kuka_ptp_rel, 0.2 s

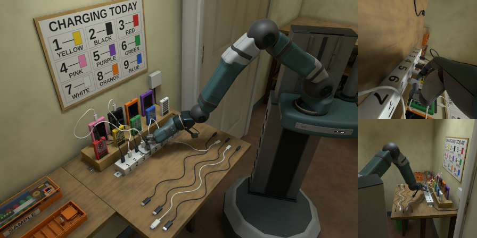R joints 67 46 106 -40 -67, 295 -632 56, -26 -81 -53, 94 -35 6, 4, tips 18 32 108, 18 57 110, 7 44 64. Torso joints 594. Base. Camera 1072 -328 749, -79 -18 -59, -22 98 0

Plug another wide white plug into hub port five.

PTP_REL {A1 0.00, A2 0.24, A3 -0.12, A4 -0.11, A5 0.00}
GRIP(0.0)
